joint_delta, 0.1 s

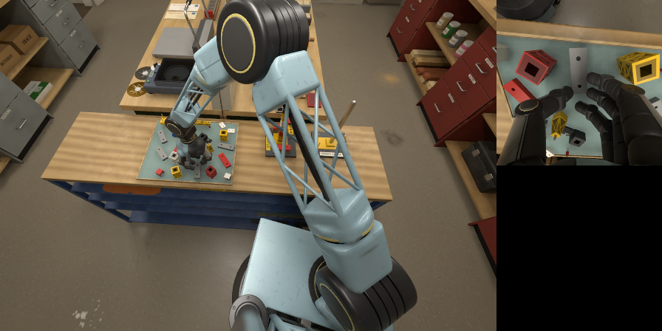R joints -44 50 20 101 -27 34 -24, 412 580 863, 0 0 -100, -24 97 0, 23, tips 0 -23 175, 30 21 178, 0 23 178, -30 3 175. Torso joints 569. Base. Camera 4 222 1703, 47 13 -87, 28 -96 0

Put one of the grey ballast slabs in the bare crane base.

R521464518508514531483485t500513495i500491498m500488496r500499500
